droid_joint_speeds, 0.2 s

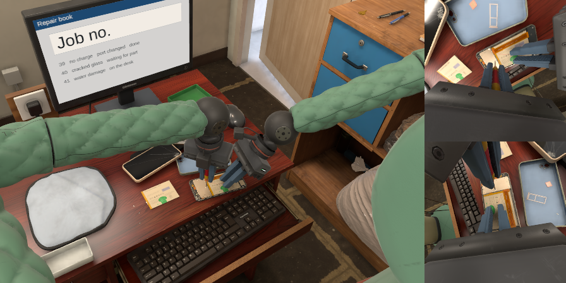R joints 87 62 -121 121 95 -23 -35, 606 -191 21, 13 66 -74, 98 -18 0, 13. L joints 82 16 -102 106 78 -78 -138, 623 -138 56, 1 0 -100, -77 -63 -1, 13. Torso joints 660. Base. Camera 95 211 824, 58 -40 -71, -53 -85 4

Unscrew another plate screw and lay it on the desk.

[0.00, 0.00, 0.00, 0.00, 0.00, 0.00, 0.00, 0.88, -0.11, 0.01, 0.10, -0.02, -0.08, -0.12, 1.93, 1.00, 0.002, 0.000, 0.000, 0.00]
